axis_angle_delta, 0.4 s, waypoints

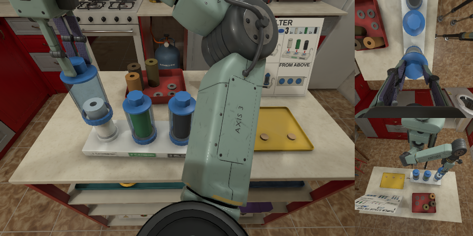R 497 301 296, 0 5 -100, -98 -19 -1, 40. Base. Head 13 48. Camera 233 17 473, 65 15 -74, 22 -98 0

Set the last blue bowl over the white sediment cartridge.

position: -0.1 0.9 -5.7; rotation: -0.99 -0.16 0.04 2.6; gripper: 3.0
base: 0.0 0.0 0.0
head: -0.2 -0.1
